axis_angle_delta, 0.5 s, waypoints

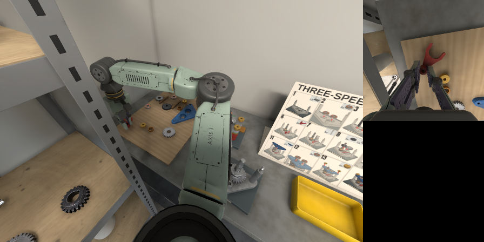R 663 280 57, 0 0 -100, 78 -62 0, 16. Base. Head 3 44. Camera 238 5 491, 72 4 -69, 5 -100 0

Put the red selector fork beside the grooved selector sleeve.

position: -9.1 -15.6 3.9; rotation: 0.00 -0.01 -1.00 19.0; gripper: 0.9
base: 0.0 0.0 0.0
